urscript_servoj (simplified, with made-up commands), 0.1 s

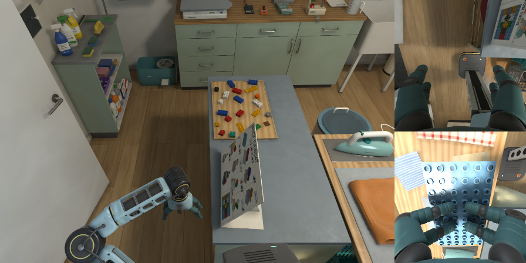R joints 35 116 -28 39 96 -113 -154, 128 -755 1171, 0 1 -100, 0 100 1, 14, tips 19 -16 109, 19 15 109, -19 15 109, -19 -15 109. L joints 133 57 -105 120 -59 97 -28, 363 192 1120, 0 0 -100, 0 -100 0, 112, tips 19 66 131, 19 -66 131, -19 -66 131, -19 66 131. Torso joints 686. Base. Camera -58 118 2037, 67 1 -75, -2 -100 -3
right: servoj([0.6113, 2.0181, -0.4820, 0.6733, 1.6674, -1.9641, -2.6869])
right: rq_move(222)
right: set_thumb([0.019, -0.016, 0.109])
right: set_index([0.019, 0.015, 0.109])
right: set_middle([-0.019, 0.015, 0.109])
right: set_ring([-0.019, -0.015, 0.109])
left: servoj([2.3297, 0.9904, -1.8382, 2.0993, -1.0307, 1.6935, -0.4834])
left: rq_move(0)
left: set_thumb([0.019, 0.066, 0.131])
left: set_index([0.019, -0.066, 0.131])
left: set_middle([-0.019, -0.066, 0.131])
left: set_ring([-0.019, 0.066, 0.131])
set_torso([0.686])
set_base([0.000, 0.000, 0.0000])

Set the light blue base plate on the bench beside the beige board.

right: servoj([0.6142, 2.0189, -0.4836, 0.6773, 1.6672, -1.9640, -2.6844])
right: rq_move(255)
right: set_thumb([0.019, -0.012, 0.106])
right: set_index([0.019, 0.009, 0.105])
right: set_middle([-0.019, 0.008, 0.105])
right: set_ring([-0.019, -0.008, 0.104])
left: servoj([2.3290, 0.9908, -1.8385, 2.0986, -1.0311, 1.6932, -0.4843])
set_base([0.004, 0.054, -0.0273])
